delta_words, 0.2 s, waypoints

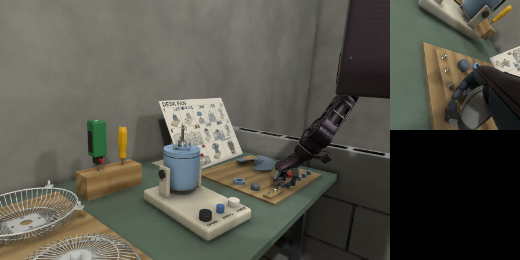R 311 347 832, 0 100 7, -100 0 0, 0, tips 15 30 91, 15 47 92, 6 36 59, -8 34 53, -18 34 48. Base. Camera 363, 1 20 98, 100 -4 0

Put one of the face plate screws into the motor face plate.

R down 1 away 2t500502499i500498499m500500500r500500500l500500500 B500500500
